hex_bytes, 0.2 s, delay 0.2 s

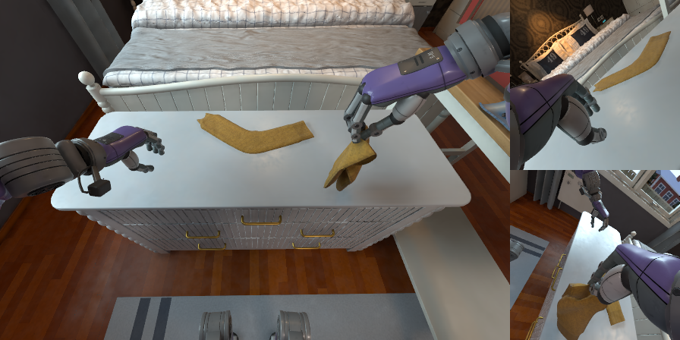R 190 250 242, 1 100 0, -97 1 23, 0, tips 17 49 120, 21 58 126, 4 53 124, -12 50 122. L -253 394 299, 9 97 24, -32 26 -91, 31, tips 15 -24 124, 21 -70 125, 4 -70 125, -12 -71 122. Base. Head 0 56. Camera 652, 0 83 56, 100 0 0

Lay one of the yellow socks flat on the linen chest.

7FC85C84081B7F9802FFF800800800800800800800800800800800800800800800800800800AB7800800800800800800800800800800800800800800800800800
